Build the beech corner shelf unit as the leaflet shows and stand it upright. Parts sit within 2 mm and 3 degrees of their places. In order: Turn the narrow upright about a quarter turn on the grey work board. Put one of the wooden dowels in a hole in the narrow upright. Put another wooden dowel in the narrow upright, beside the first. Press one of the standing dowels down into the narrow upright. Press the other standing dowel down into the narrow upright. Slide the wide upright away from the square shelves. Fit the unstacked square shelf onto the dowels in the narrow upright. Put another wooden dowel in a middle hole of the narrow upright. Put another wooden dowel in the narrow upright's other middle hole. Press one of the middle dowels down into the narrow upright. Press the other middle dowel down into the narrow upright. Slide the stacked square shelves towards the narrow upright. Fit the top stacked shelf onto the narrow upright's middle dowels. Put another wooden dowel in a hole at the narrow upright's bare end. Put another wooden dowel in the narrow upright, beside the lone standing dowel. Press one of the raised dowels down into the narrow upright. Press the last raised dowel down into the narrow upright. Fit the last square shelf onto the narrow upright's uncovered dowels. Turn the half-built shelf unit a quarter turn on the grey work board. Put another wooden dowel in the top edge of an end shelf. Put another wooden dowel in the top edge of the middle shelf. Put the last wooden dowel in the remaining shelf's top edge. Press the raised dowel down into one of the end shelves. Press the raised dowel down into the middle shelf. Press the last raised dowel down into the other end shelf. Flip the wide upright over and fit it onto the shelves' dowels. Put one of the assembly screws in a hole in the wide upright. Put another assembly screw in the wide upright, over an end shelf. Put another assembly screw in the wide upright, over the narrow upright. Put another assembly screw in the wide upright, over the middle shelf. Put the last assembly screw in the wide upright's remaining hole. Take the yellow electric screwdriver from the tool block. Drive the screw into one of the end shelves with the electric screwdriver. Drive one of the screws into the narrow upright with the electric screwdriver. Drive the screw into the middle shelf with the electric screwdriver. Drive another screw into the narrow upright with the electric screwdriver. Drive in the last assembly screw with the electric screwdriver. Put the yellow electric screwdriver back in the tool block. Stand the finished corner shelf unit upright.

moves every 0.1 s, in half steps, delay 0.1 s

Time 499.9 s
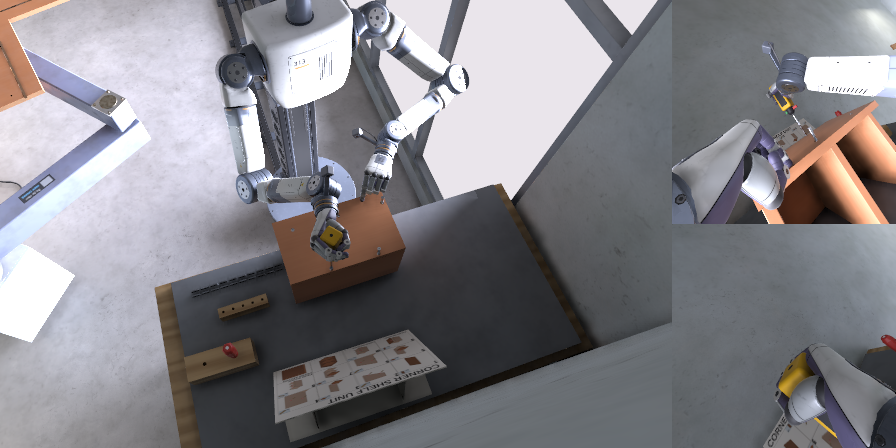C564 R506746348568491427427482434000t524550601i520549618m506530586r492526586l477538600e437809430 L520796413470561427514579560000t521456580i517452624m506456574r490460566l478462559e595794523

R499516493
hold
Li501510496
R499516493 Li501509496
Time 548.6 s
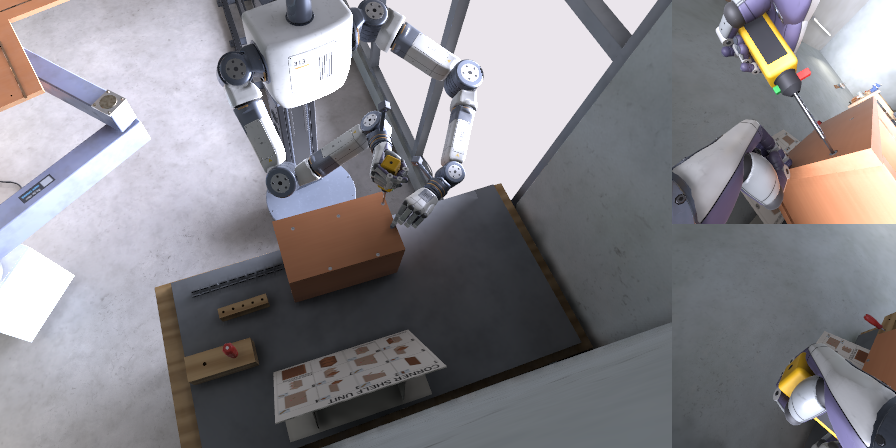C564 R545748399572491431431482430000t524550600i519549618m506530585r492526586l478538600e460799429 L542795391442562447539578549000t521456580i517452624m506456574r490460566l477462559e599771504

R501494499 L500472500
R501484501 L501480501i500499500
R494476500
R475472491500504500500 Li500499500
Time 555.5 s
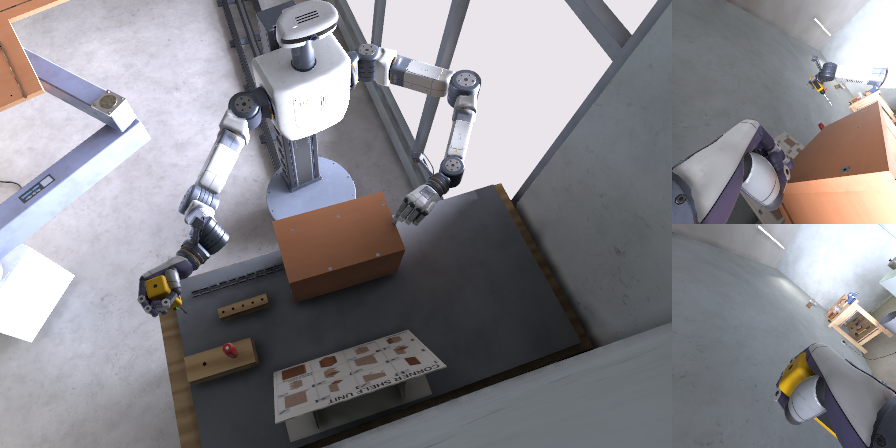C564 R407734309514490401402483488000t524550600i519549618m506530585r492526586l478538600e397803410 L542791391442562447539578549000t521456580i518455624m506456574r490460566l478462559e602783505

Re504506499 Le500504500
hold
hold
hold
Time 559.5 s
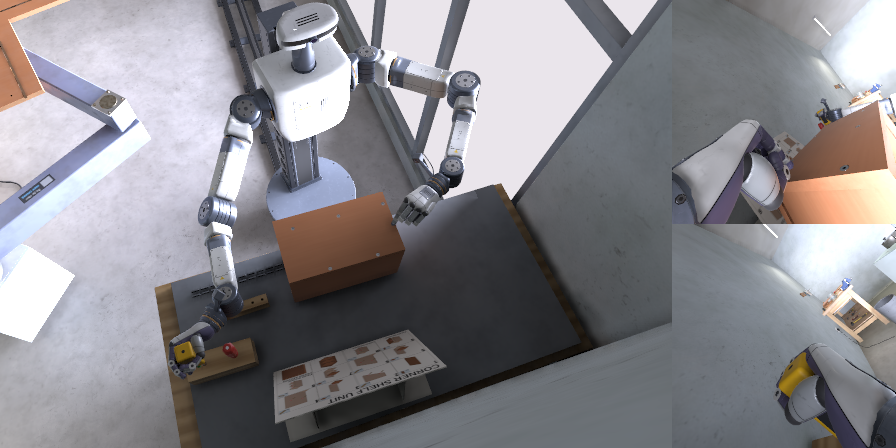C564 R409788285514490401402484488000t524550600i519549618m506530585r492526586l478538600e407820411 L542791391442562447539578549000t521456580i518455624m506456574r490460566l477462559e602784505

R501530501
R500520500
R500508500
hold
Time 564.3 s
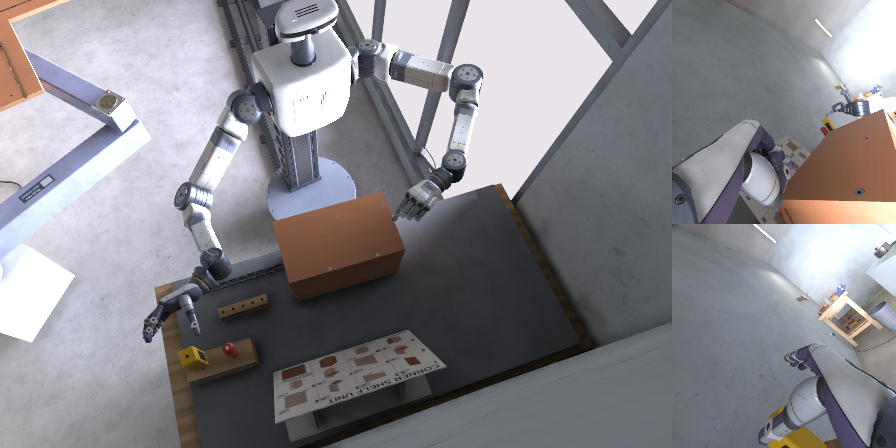C564 R399782310514490401402484488096t515488623i521606624m504606626r488607621l472604602e384824427 L542782391442562447539578549000t521456580i518455624m506456574r490460566l477462559e602774505

R500448500e501454499 L500448500e500450500
R500448500e500454500 L500448500e500450500
R500452500e499454501 L500454500e500454500
R500456500e499456501 L500458500e501456501
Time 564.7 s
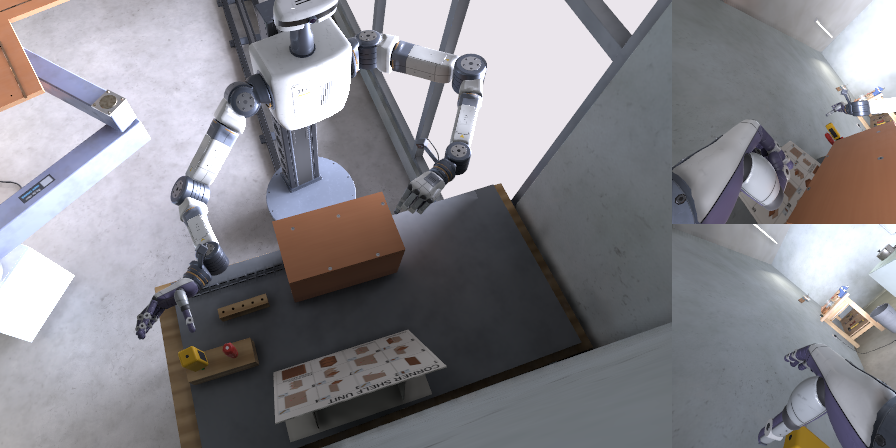C564 R399771310514490401402484488096t515488623i521606624m504606626r488607621l472604602e384814427 L542771391442562447539578549000t521456580i518455624m506456574r490460566l478462559e602764505

R500458500e499456501 L500458500e501456501
R500458500e499456501 L500456500e501456501
R500456500e500456500 L500454500e500456500
R500456500e500456500 L500456500e500456500
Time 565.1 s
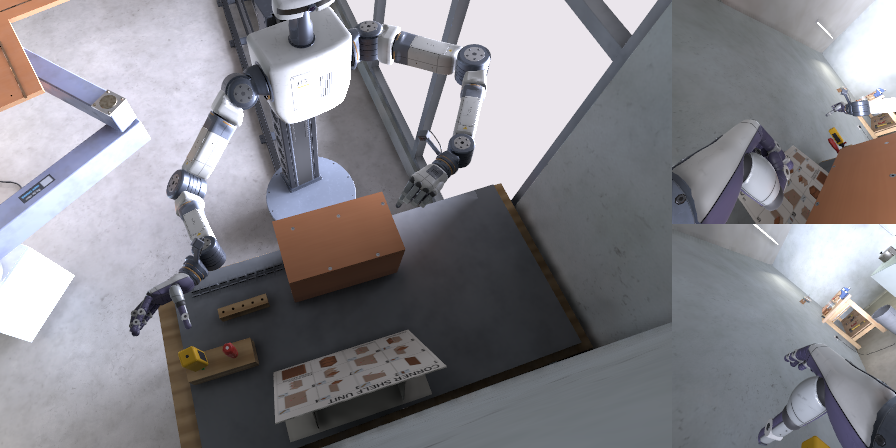C564 R399762310514490401402484488096t515488623i521606624m504606626r488607621l472604602e384805427 L542762391442562447539578549000t521456580i518455624m506456574r490460566l477462559e602755505

R500456500e500458500 L500456500e500456500
R500458500e500458500 L500458500e500458500
R500458500e500458500 L500458500e500458500
R500460500e499458501 L500460500e501460501
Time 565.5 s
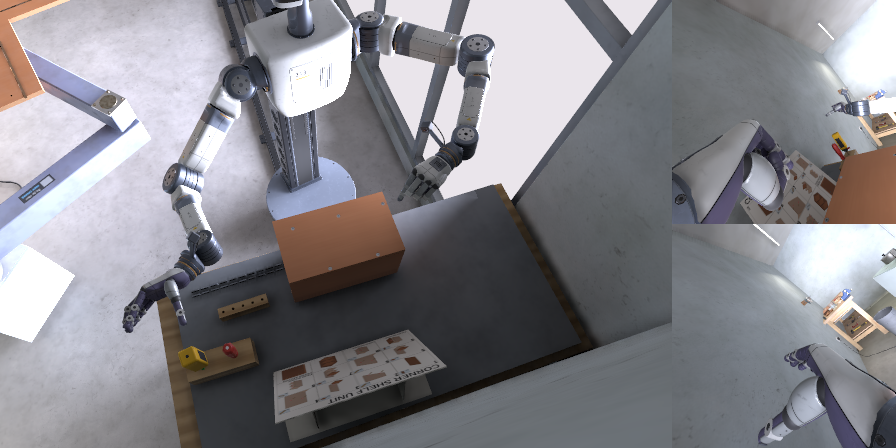C564 R399753310514490401402484488096t515488623i521606624m504606626r488607621l472604602e384796427 L542753391442562447539578549000t521456580i518455624m506456574r490460566l477462559e602746505

R500456500e500456500 L500456500e500456500
R500456500e500456500 L500456500e500456500
R500458500e500458500 L500460500e500458500
R500458500e500460500 L500458500e500458500
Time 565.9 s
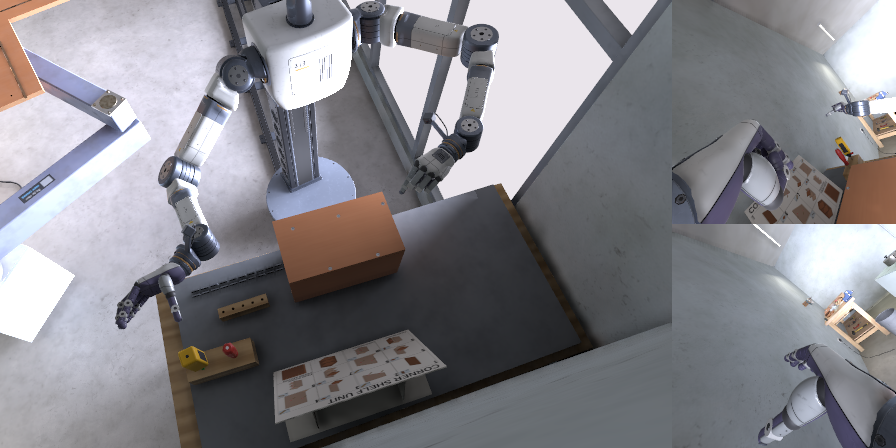C564 R399744310514490401402484488096t515488623i521606624m504606626r488607621l472604602e384787427 L542744391442562447539578549000t521456580i518455624m506456574r490460566l477462559e602737505

R500458500e500460500 L500458500e500458500
R500460500e500460500 L500460500e500460500
R500462500e499460501 L500462500e500462500
R500462500e499460501 L500462500e501462501
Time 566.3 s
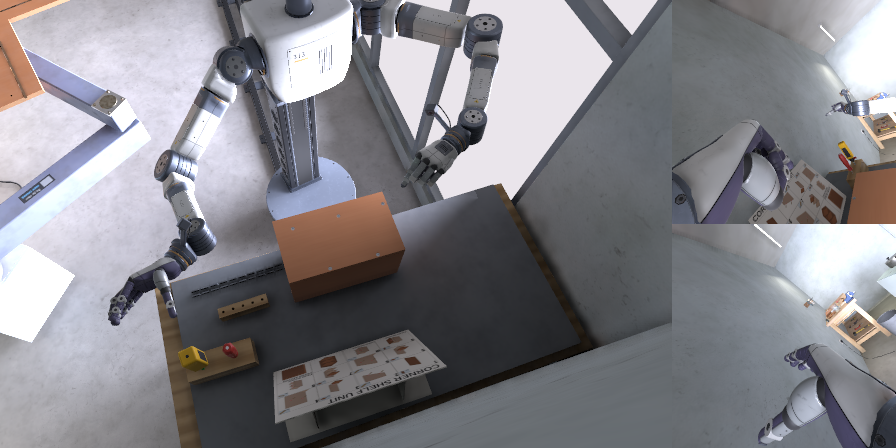C564 R399735310514490401402484488096t515488623i521606624m504606626r488607621l472604602e384779427 L542735391442562447539578549000t521456580i518455624m506456574r490460566l477462559e602728505

R500460500e500460500 L500460500e500460500
R500458500e500460500 L500458500e500460500
R500460500e500460500 L500460500e500460500
R500460500e500460500 L500460500e500460500
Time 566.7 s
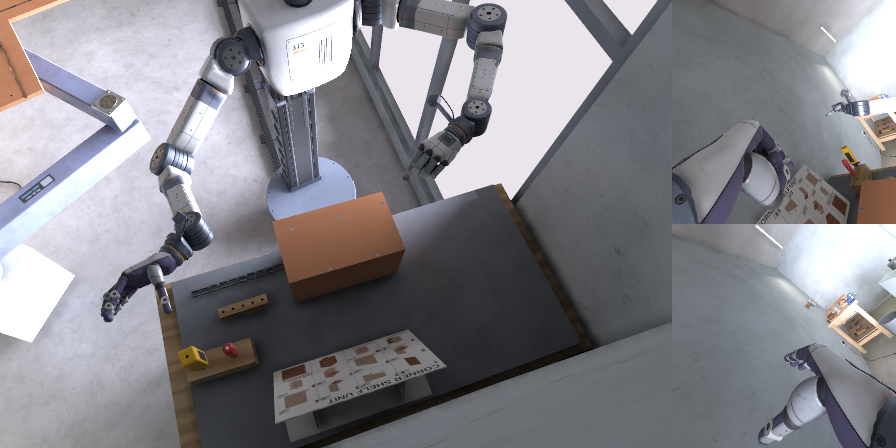C564 R399727310514490401402484488096t515488623i521606624m504606626r488607621l472604602e384770427 L542727391442562447539578549000t521456580i518455624m506456574r490460566l477462559e602720505

R500462500e500460500 L500462500e500460500
R500460500e500460500 L500460500e500460500
R500460500e500460500 L500460500e500460500
R500460500e500460500 L500460500e500460500
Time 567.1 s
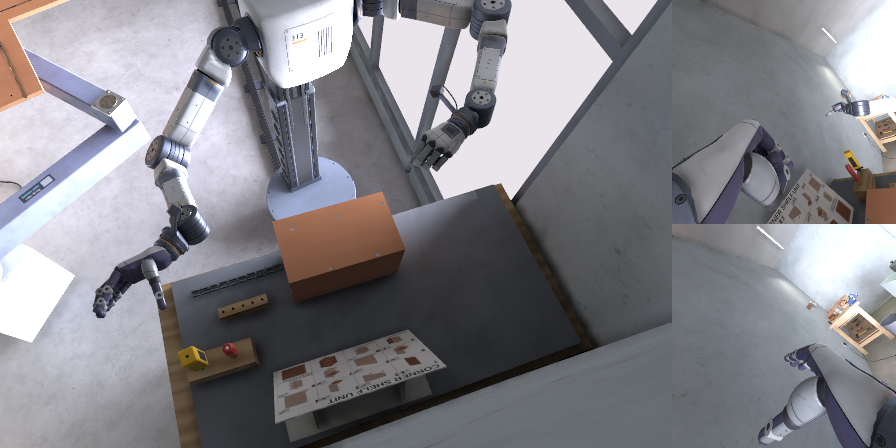C564 R399718310514490401402484488096t515488623i521606624m504606626r488607621l472604602e384762427 L542719391442562447539578549000t521456580i518455624m506456574r490460566l478462559e602712505

R500460500e500460500 L500460500e500460500
R500462500e500462503 L500462500e501462501
R500468500e499462504 L500468500e501464501
R500476500e499468504 L500476500e501472501
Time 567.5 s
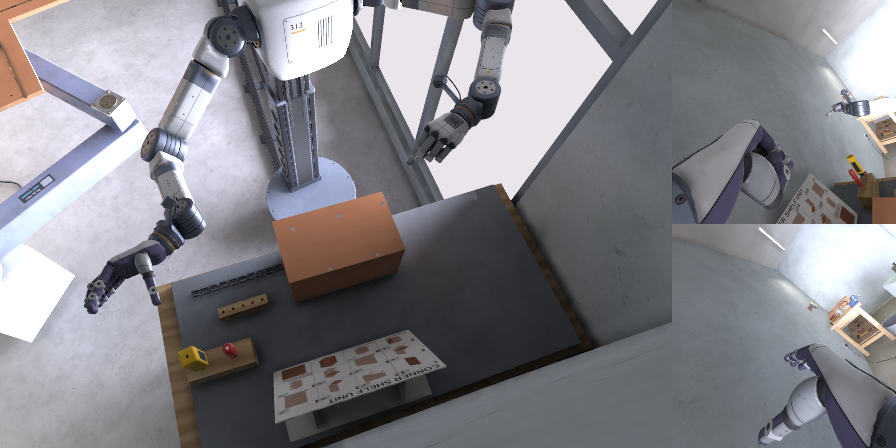C564 R399711310514490401402484488096t515488623i521606624m504606626r488607621l472604602e384754427 L542711391442562447539578549000t521456580i518455624m506456574r490460566l477462559e602704505

R500486500e500480503 L500486500e499484501
Le500494500
hold
hold
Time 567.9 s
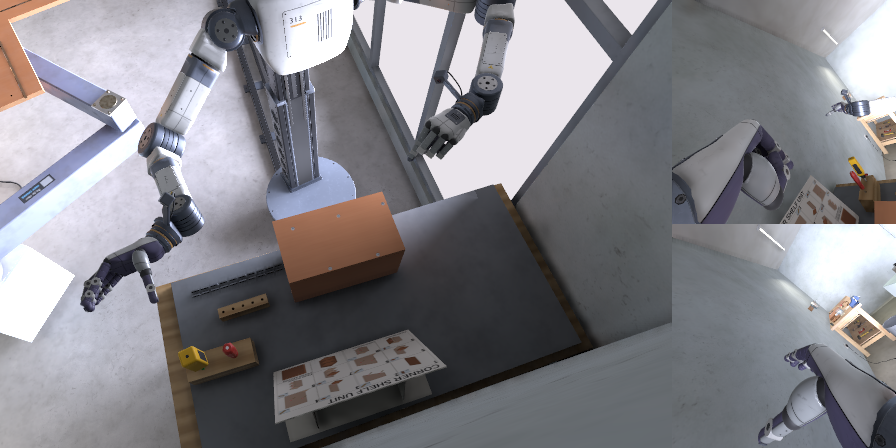C564 R399709310514490401402484488096t515488623i521606624m504606626r488607621l472604602e384751427 L542709391442562447539578549000t521456580i518455624m506456574r490460566l478462559e602702505

hold
hold
hold
B500500507
B500500519
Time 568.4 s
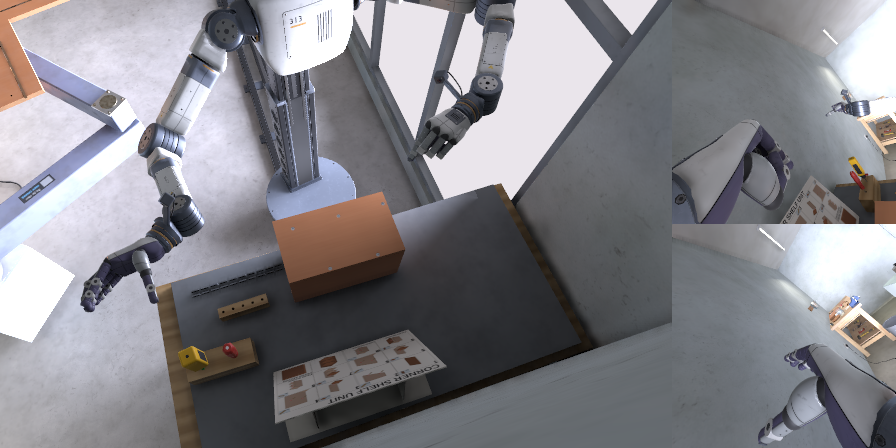C564 R400709310514490402402484487096t515488623i521606624m504606626r488607621l472604602e385751427 L543709391442562447539578549000t521456580i518455624m506456574r490460566l478462559e602702505

B500500527
B500500523
hold
hold
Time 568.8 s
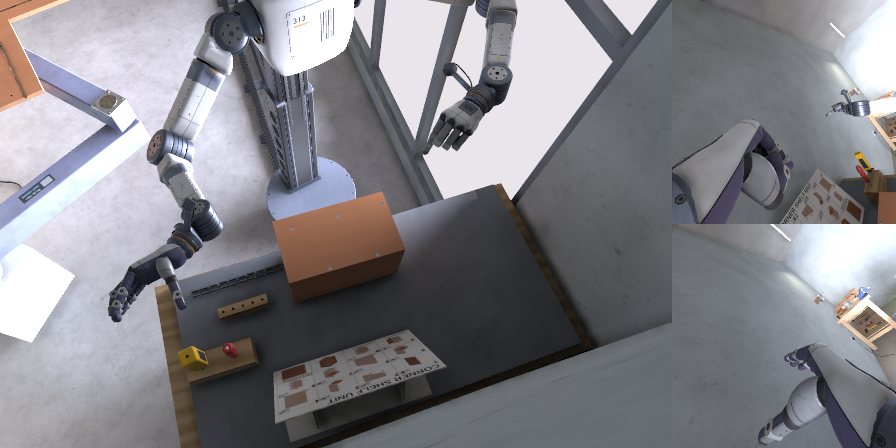C564 R415709306520490403403484482096t515488623i521606624m504606626r488607621l472604602e391751422 L552709396446562443536578551000t521456580i518455624m506456574r490460566l477462559e603702513

hold
hold
hold
hold
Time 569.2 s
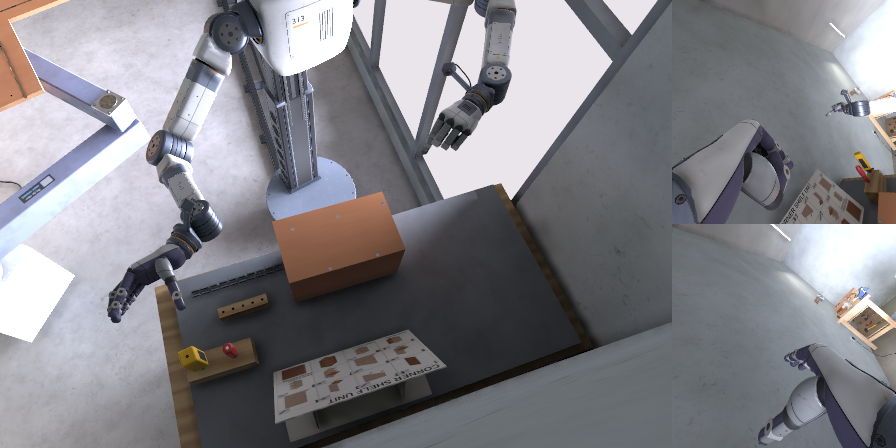C564 R412709306520490402403484482096t515488623i521606624m504606626r488607621l472604602e391751422 L550709395446562444536578551000t521456580i518455624m506456574r490460566l477462559e603701513

hold
hold
hold
hold
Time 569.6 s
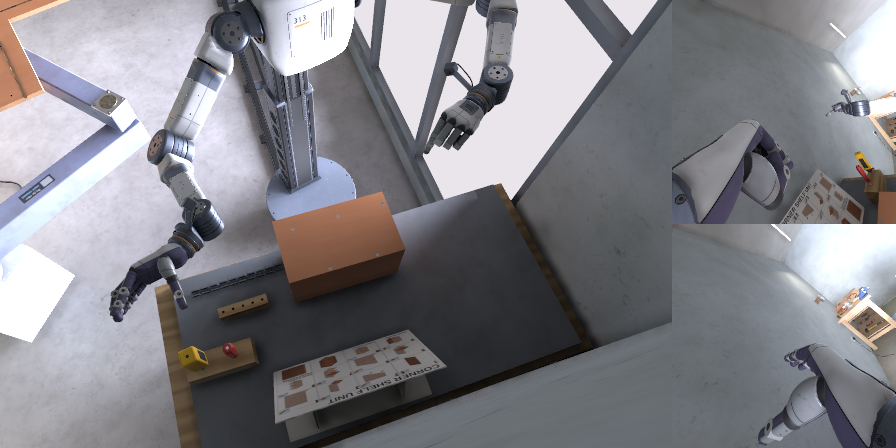C564 R413709306520490402403484482096t515488623i521606624m504606626r488607621l472604602e391751422 L551709396446562444536578551000t521456580i518455624m506456574r490460566l477462559e603701513

R503514520501492513500t500504501i500495501m500496499r500495500l500497502 L514524506501492499500
R509526544502482525500t500511501i500488501m500488499r500487500l500491505e443514550 L534548515503484497500
R513536568504474538500t500512501i500487501l500492504e415506574 L549572525504476499500
R516540582504468544500t500513500i500488500m500487500r500488500l500491504e408498586 L555582531506472497500
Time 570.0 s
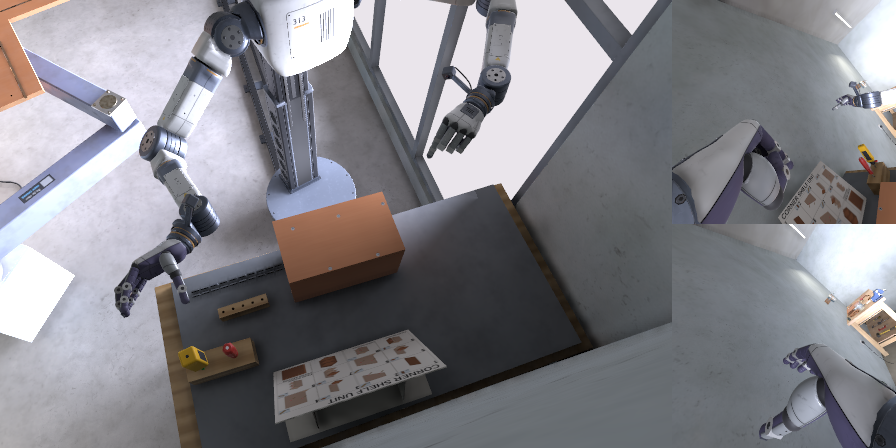C564 R415714314531496405409469471083t515497624i521595625m504596625r488596621l472597606e380753431 L557718398452564440531577556000t521456580i518455624m506456574r490460566l477462559e606705519

R518544588505466548500t500512500i500488500m500487501r500488500l500491503e415498593 L558590531506468497500
R520548587505464551500t500512500i500488500m500487500r500488500l500490502e433510595 L560592528506468494500
R521550585505464551500t500514500i500488500m500488500r500488500l500485501e448516598 L562598526507468496500
R521554588505462554500t500505500i500498500m500499500r500494500l500493500e449500597 L567602527507466496500
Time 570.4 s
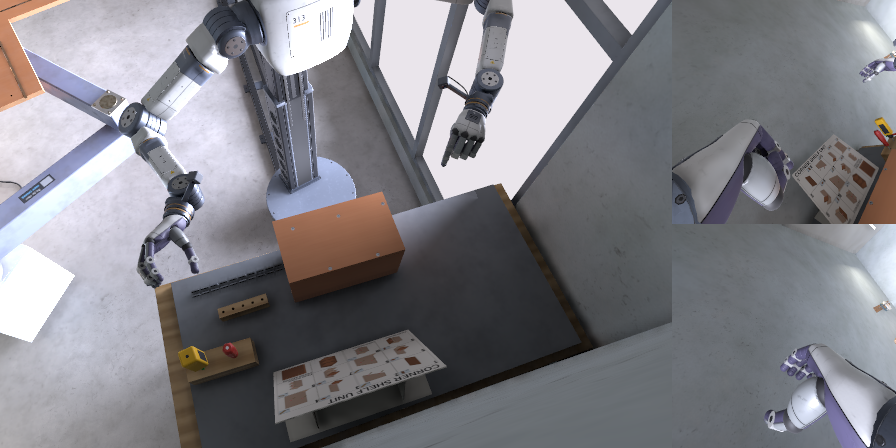C564 R420724333553514416436442450054t515512624i521581625m504581625r488582621l472584609e365754450 L570737404469568433519573565000t521456580i518455624m506456574r490460566l477462559e609715530

R523558589502462554500t501520497i500491499m500496499r500495500l500495500 L569604528507464496500
R525568590496462551500t500502500i500496500m499496500r500496500l500498500 L567604529506464494500
R526578578488464539500t499501500r500497500 L565600529506466494500
R526594561480468525500t499500500i500498500m500499500 L563598528507466496500
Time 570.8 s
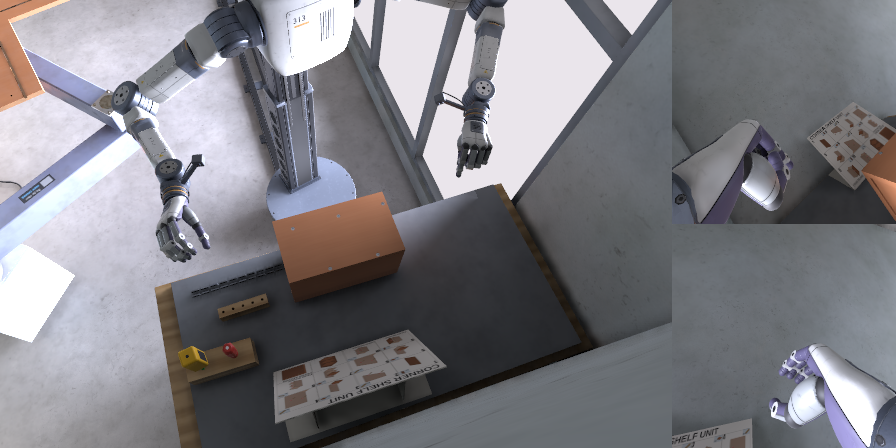C564 R425738352565532431475424441040t515520624i521575625m504577625r488576621l472579609e360757468 L585759410488571431504570572000t521456580i518455624m506456574r490460566l477462559e608731540

R529604547474470517500t500498500i500501500m500499500e629660561 L562596524506468497500
R536616543470468512500e652644545 L566602522507466496500
R540612544466466511500i500501500 L569604525507464496500
R542616549464466509500 L569606528506464494500e470568518
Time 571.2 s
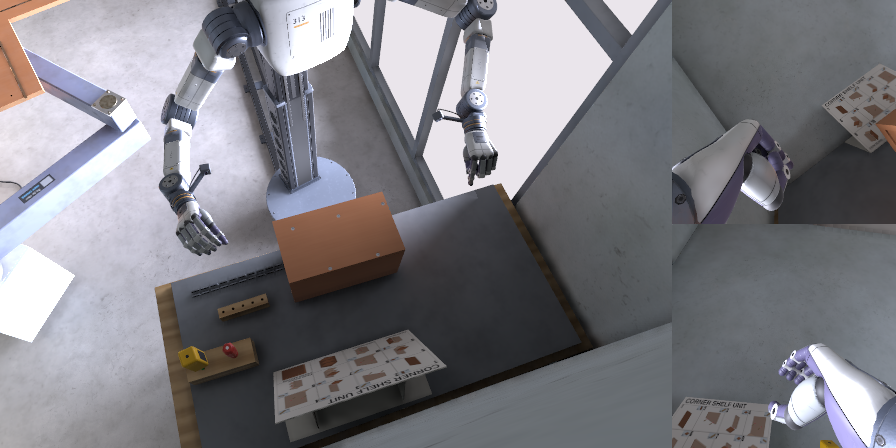C564 R432760362576526440496411455041t515519624i521575625m504576625r488576621l472578609e387785479 L599780416507575434488566574000t521456580i518455624m506456574r490460566l477462559e604745546

R537612547466468511500 L559598526504468496500e470560512
R536612546466466511500 L542582518504476496500
R539612543469466511500 L525560512503484497500
R548610535470468509500 L511530503501492499500
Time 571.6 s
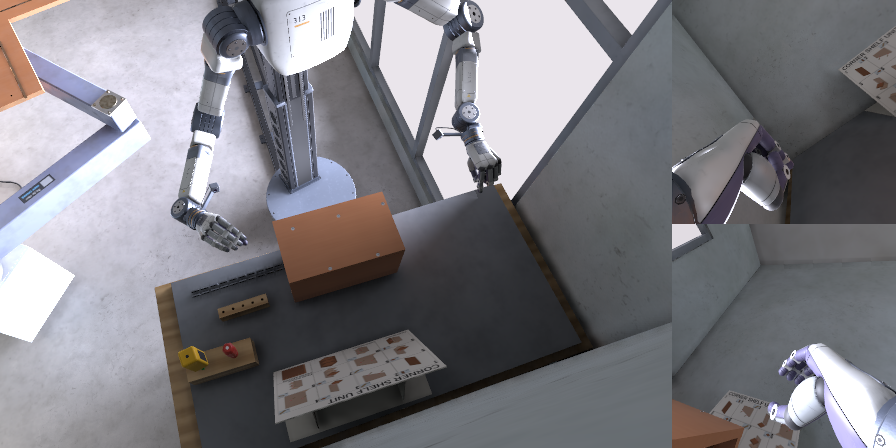C564 R440783373586519453510403480042t515519624i521575625m504576625r488576621l472578609e399791477 L609797421520576439476564573000t521456580i518455624m506456574r490460566l477462559e598756548

R558594522474474508500
R562558501484484507500
R554528487
R530510488
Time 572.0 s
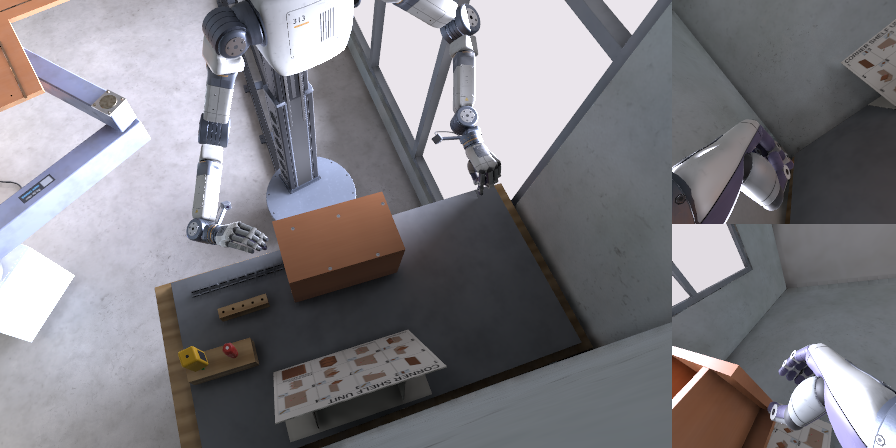C564 R451796375591517462515401494042t515519624i521575625m504576625r488576621l472578609e405791469 L610799421521577439475564573000t521456580i518455624m506456574r490460566l477462559e597757548

R510504496
hold
hold
hold
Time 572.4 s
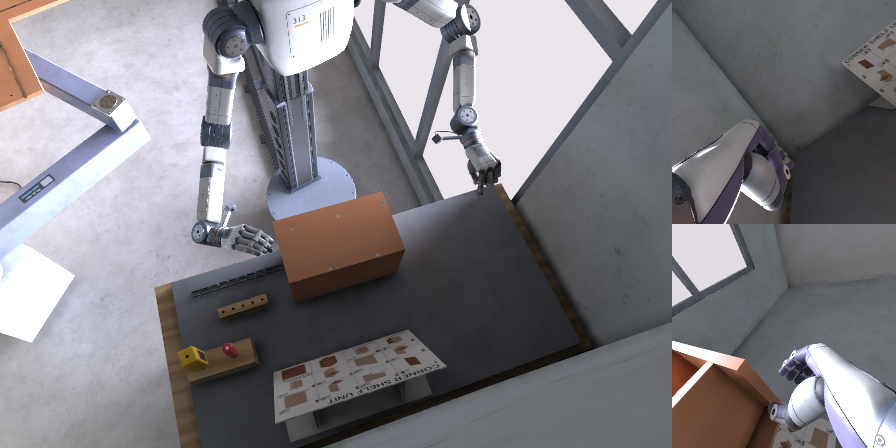C564 R452797374591517462516401493042t515519624i521575625m504576625r488576621l472578609e406791468 L610798421521577439475564573000t521456580i518455624m506456574r490460566l477462559e597757548

R519502490e516504490
R536506485e527504482
R546508481e530502479
R543508481e526500478
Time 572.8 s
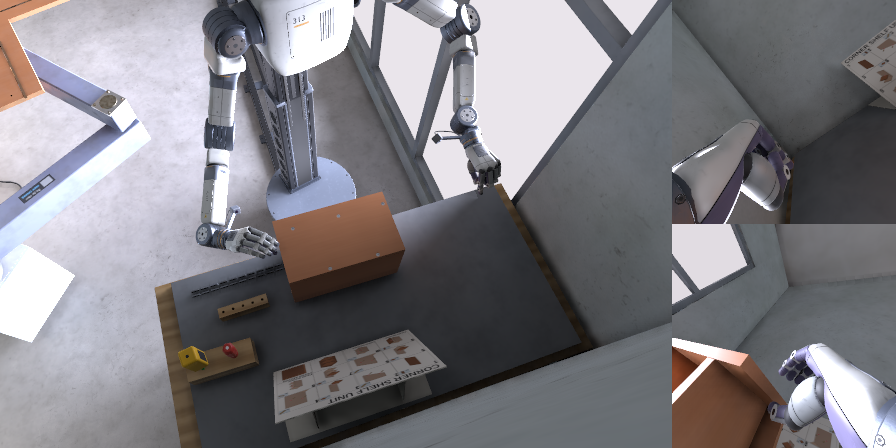C564 R458798372591517462516401493042t515519624i521575625m504576625r488576621l472578609e410792465 L610798421521577439475564573000t521456580i518455624m506456574r490460566l477462559e597757548

R543508481e526500478
R538508482e523500481
R526504489
R510502496
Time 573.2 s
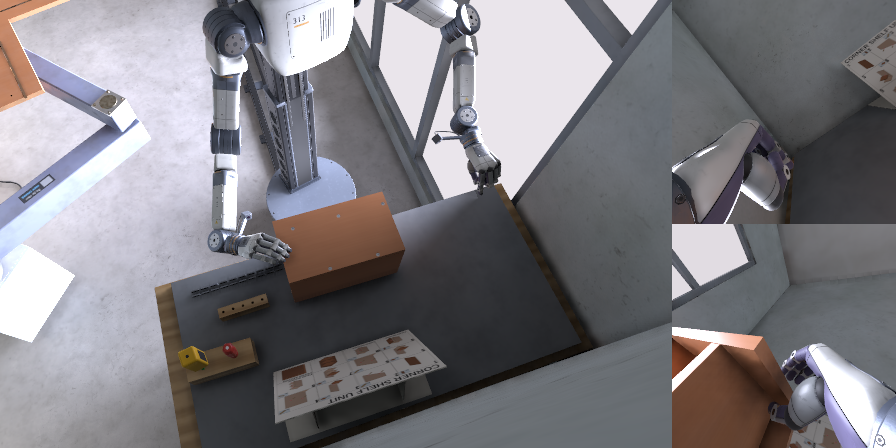C564 R466799369591517462516401493042t515519624i521575625m504576625r488576621l472578609e415792462 L610799421521577439475564573000t521456580i518455624m506456574r490460566l477462559e597757548

hold
hold
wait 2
Rt500504500i500496500m500496500r500495500l500494500
hold
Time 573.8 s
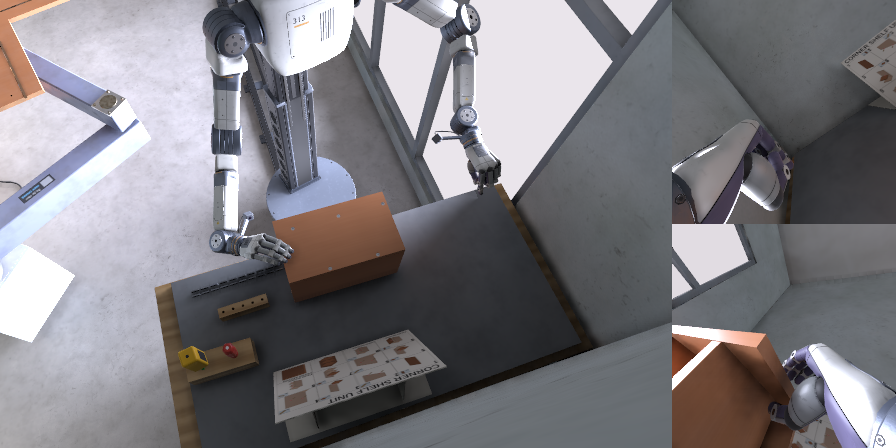C564 R466799369591517462516402493042t515519624i521575625m504576625r488576621l472578609e415792462 L610798421521577439475564573000t521456580i518455624m506456574r490460566l477462559e597757548

Ri500496500m500495500r500495500l500494500
Rt500503500i500496500m500496500r500495500l500494500
Rt500503500i500496500m500496500r500495500l500495500
Ri500496500m500496500r500495500l500495500
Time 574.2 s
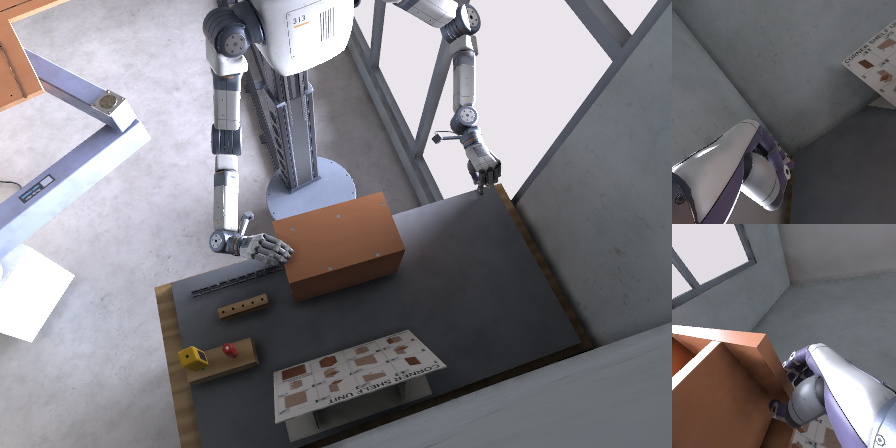C564 R466799369591517462516402493032t516523624i521570625m504570625r488569621l472570609e415792462 L610798421521577439475564573000t521456580i518455624m506456574r490460566l477462559e597757548

Rt499503500i500496500m500496500r500495500l501495500
Rt499503500i500496500m500496500r500495500l501495500
Rt500503500i500496500m500496500r500495500l500495500
Rt500504500i500496500m500496500r500495500l500495500
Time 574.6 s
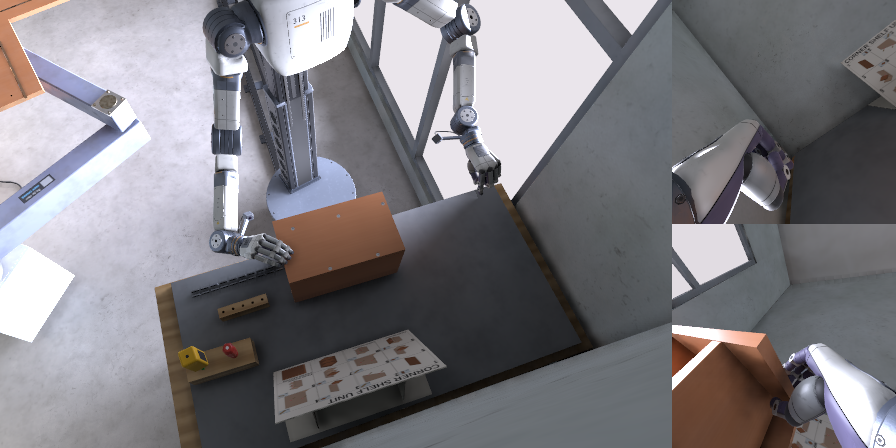C564 R466799369591517462516402493023t515526624i521565625m504565625r488563622l473564609e415792462 L610798421521577439475564573000t521456580i518455624m506456574r490460566l477462559e597757548

Rt500504500i500496500m500495500r500495500l500495500
Rt500504500i500496500m500495500r500495500l500495500
Rt500504500i500495500m500495500r500501500l500495500
Rt500502500i500495500m501500500r500501500l500495500
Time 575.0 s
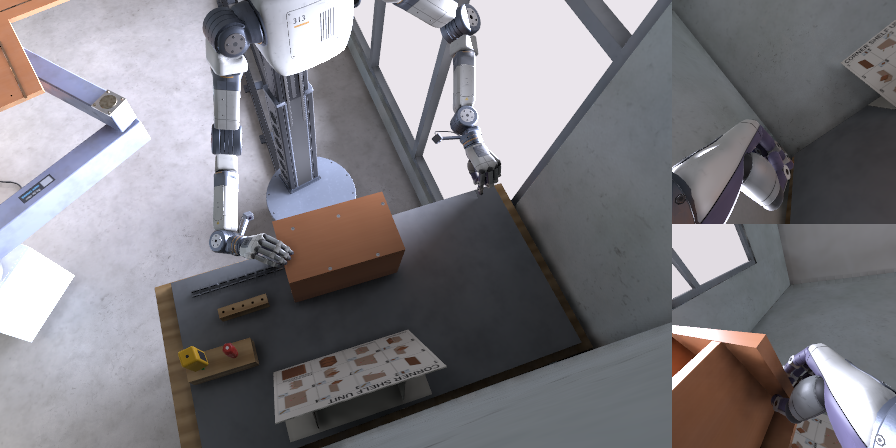C564 R466799369591517462516401493015t515530624i521560625m504560625r488559622l472558609e415792462 L610798421521577439475564573000t521456580i518455624m506456574r490460566l477462559e597757548

Rt501508498i500496499m500498499r500498499l500499500
Rt503526490i499487494m500493496r500496498l500501500
Rt505541479i499478489m500487494r500494498
Rt506544474i499475487m501486493r501493497
